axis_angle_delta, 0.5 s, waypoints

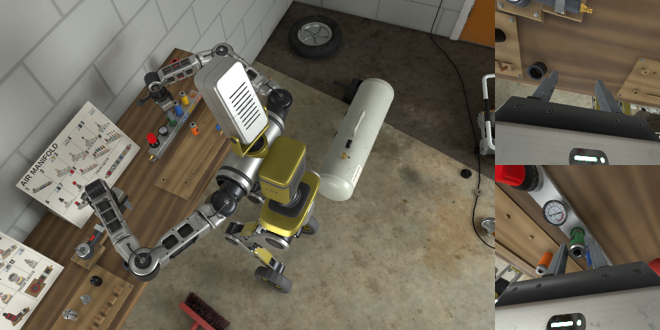R 530 -108 902, 0 0 -100, 91 -42 0, 38. L 399 375 958, 0 0 -100, 0 -100 0, 70. Base. Camera -395 591 2234, 32 -40 -86, -88 -46 -12

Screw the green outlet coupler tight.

right position: 0.0 0.1 0.0; rotation: 0.00 0.00 1.00 62.1; gripper: 3.8
left position: 0.0 0.0 0.0
base: 0.0 0.0 0.0
